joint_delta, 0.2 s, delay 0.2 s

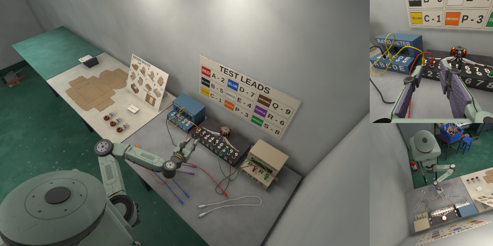R joints -74 99 85 143 -25 -83 87, 745 65 140, 93 24 -27, 25 -97 0, 36. Torso joints 601. Base. Camera 262 -396 1122, 44 46 -77, 69 -73 -4

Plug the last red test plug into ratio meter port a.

R602607295337002392580499 B500500500
